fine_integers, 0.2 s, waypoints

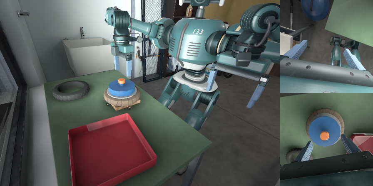R 446 -92 170, -1 0 -100, 0 100 0, 84. L 328 320 195, -2 1 -100, -1 -100 -1, 110. Base. Camera 781 415 412, -57 -64 -52, -76 65 3
44559,-9177,17025,5,-31356,43,8362,32849,32003,19515,-31323,159,242,11000,0,0,0

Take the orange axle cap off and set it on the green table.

44848,-9920,16025,4,-31424,129,7662,32842,32011,19523,-31322,158,242,11000,-23,-15,0
